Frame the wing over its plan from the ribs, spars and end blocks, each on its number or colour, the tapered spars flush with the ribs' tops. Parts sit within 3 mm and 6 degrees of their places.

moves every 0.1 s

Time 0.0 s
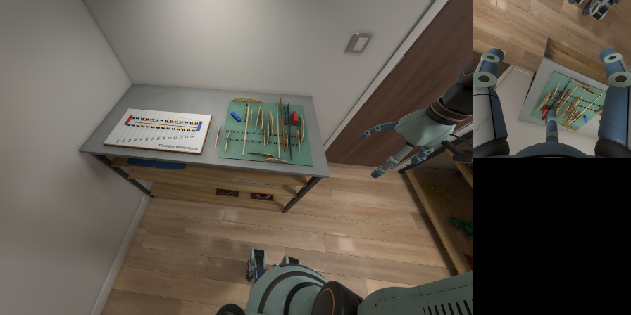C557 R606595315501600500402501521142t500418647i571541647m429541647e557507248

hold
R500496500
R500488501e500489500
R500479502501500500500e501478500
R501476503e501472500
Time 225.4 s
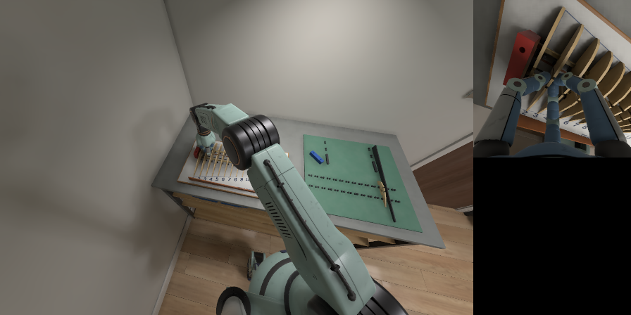C557 R459670375494600500597506477004t500488648i507506646m493506646e504570308

Rt500496499i503501500
Rm497501500
Ri502500500m497501500
Ri502501501
Ri502501501m498500501
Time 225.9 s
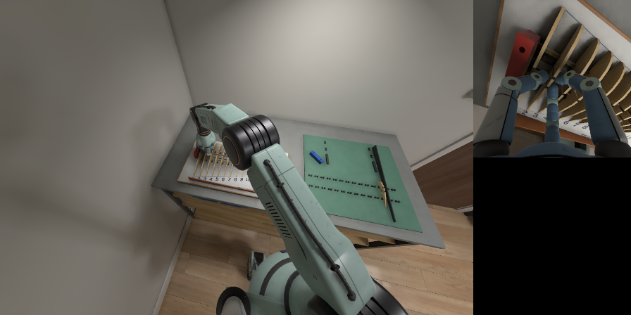C557 R459670375494600500597506477011t500484647i511507646m489507646e504570308

Rm498500501
Rt500501499i501500500
Ri501500500
hold
R500495500
R500484500
R508477498
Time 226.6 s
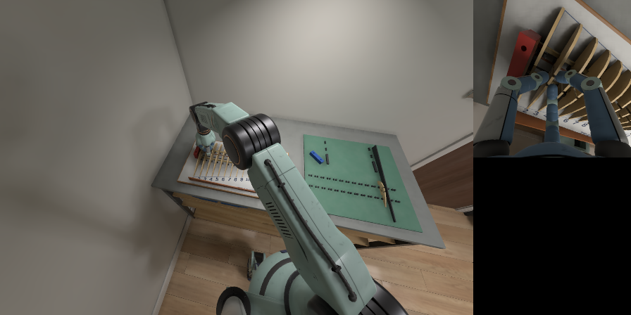C557 R460668375494600500597506477013t500485646i513507646m487507647e504568307

R524477496
R542485493t500497500i503502500m497502500
R557493491
R563498489
R566499489
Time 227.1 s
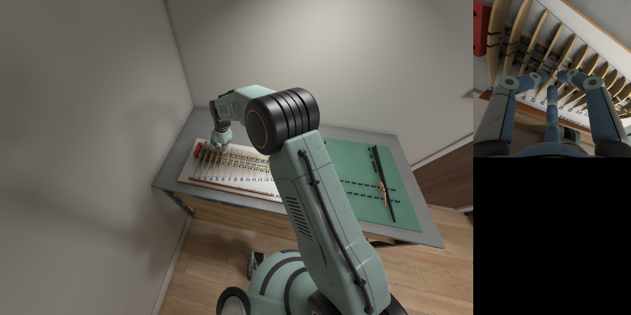C557 R483661370494600501597506477019t500483646i515509646m485509646e518549305

R565500489
R564500489500500499500
R564500489
R564500490
R565500490
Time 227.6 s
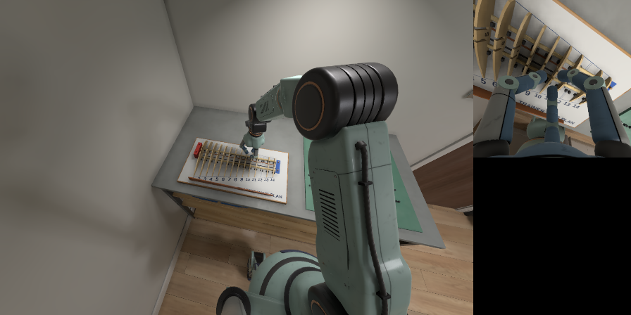C557 R519661364494600501597506477020t500482646i516509647m484509647e536538302

R565500489
R565500489
R565500489
R565500489
R565500489
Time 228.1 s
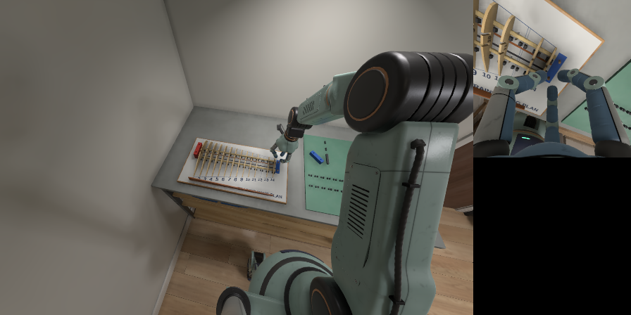C557 R554661357494600501597506477020t500482646i516509647m484509647e554533299

R566500489
R564500490
R564500490
R564500489
R564500489
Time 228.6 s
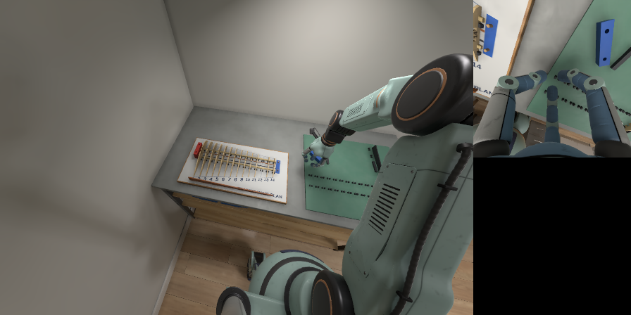C557 R590661350494600501597506477020t500482646i516509647m484509647e572534295

R565500489
R565500489
R564500489
R565500489501500499500
R565501490
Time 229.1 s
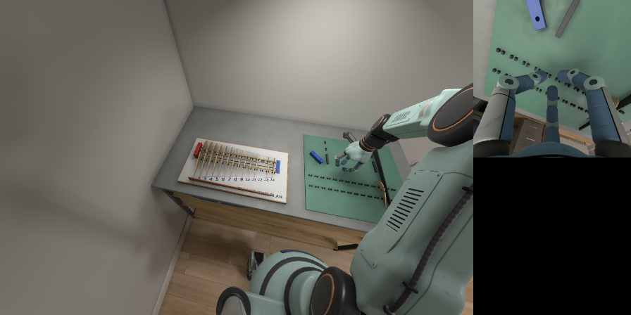C557 R626660344494600501597506477020t500482646i516509647m484509647e590540291

R564501489
R564500489
R565500490
R565500490
R561503489
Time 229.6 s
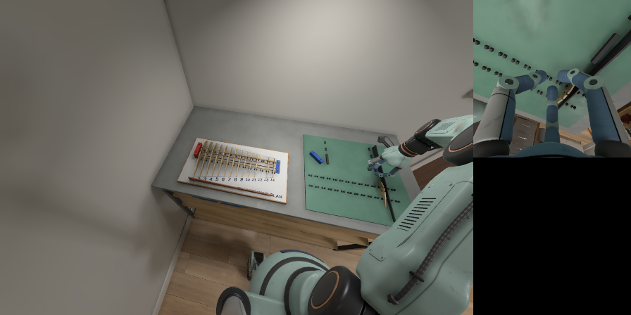C557 R661661337494600501597506477020t500482646i516509647m484509647e608554288

R557508490
R544514493
R526519496
R510516499
hold
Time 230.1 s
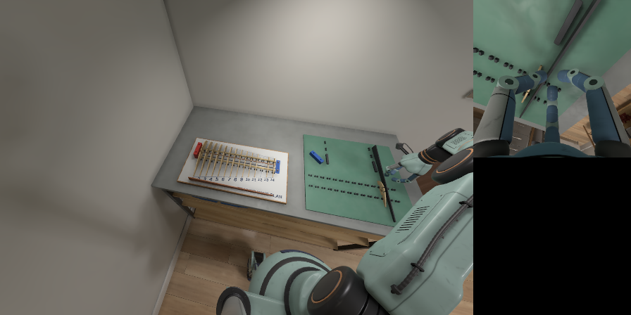C557 R680668334494600501597506477020t500482646i516509647m484509647e619571286

hold
R500500500
hold
R500504500
R500510499
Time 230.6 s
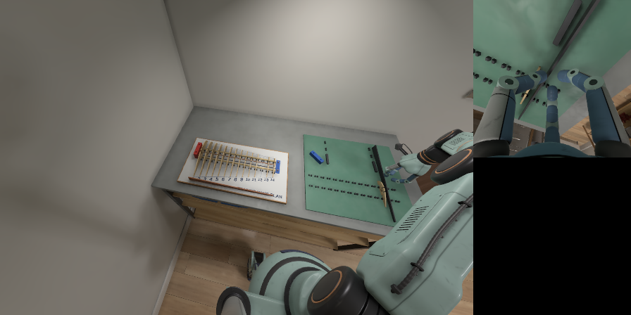C557 R681669334495600501597505477020t500482646i516509647m484509647e619572286

R500515499
R500515500
R500514500500500499500
R500512500
R500509500
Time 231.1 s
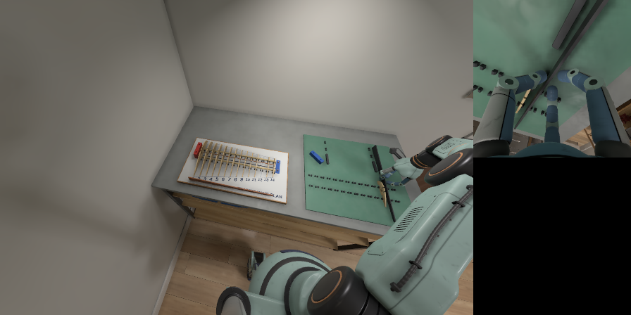C557 R681676333496600501597504477020t500482646i516509647m484509647e620576287

R500504500
R500501500
hold
Rt500504500i496498500m504497500
hold
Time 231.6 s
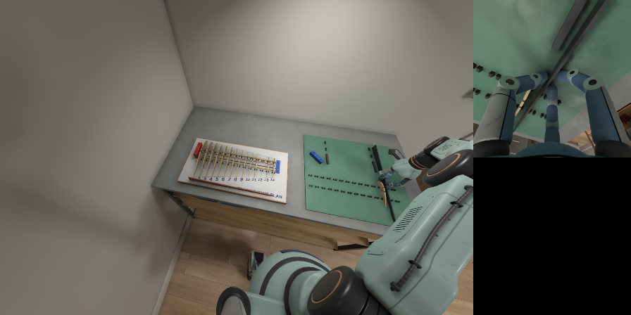C557 R681677333496600501597504477016t500484646i514508647m486508647e620577287

Rt500504500i496497500m504497500
Rt500504500i496497500m505497500
Rt500504500i496497500m505498500
Rt500502500i495497500m505497500
Rt500499500i495497500m500499500
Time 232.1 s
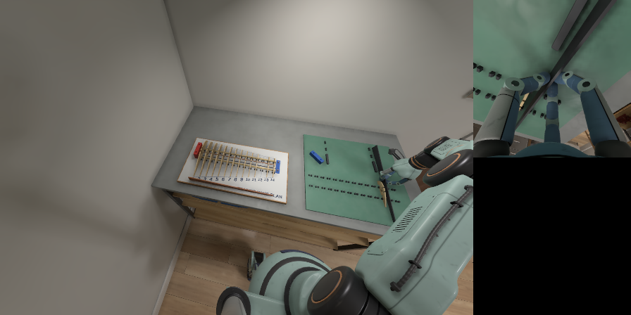C557 R681677333496600501597504477005t500488647i509505647m492505647e620576287

Ri494497499
Rt500505498i496497497m505497497
Rt500511495i490493492m513493492
Rt500516492i484490488m519489488
Rt500516492i483489487m519489487
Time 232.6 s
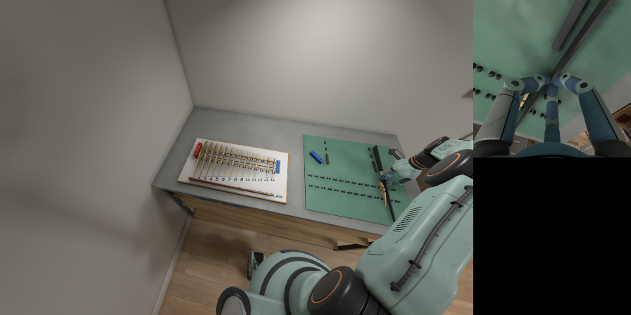C557 R681677333496600501597504477000t500489646i505504646m494504646e620577287

hold
Rt500515492
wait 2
R500492500
R500484500
R500482500
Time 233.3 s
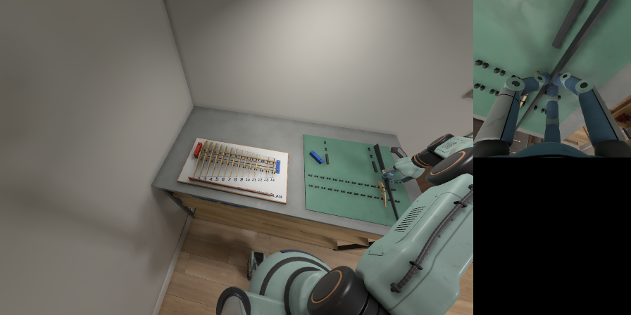C557 R681673333496600501597504477000t500489646i506504646m495504646e620574287

R500484500
R500490500
R500496500
R500499500
hold
hold
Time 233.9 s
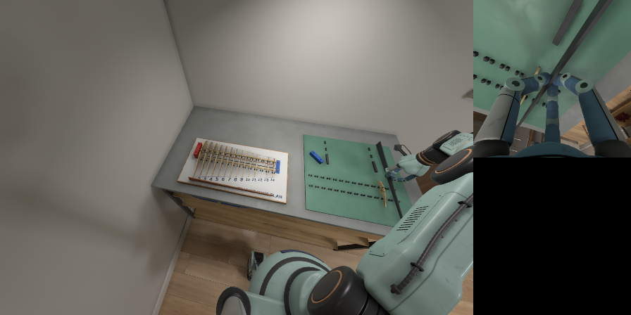C557 R681669333496600501597504477000t500489646i506504646m495504646e619571286

R492499502
R483499504
R472499506500499499500
R464500507
R463500508500499499500
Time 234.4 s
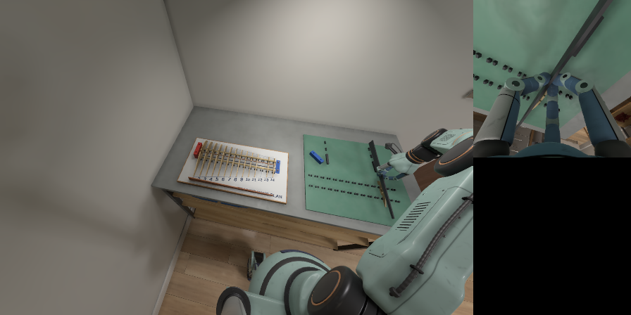C557 R672669335497600501597503478000t500489646i506504646m495504646e613562288

R468502507500499499500
R481508504
R494512501500500500500
R500510500
hold
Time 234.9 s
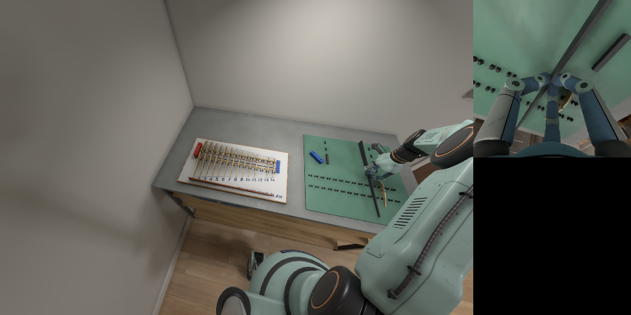C557 R661673338498600501598502479000t500489646i506504646m495504646e609559290

R500501500
hold
hold
R500501500
R500502500
R500503500
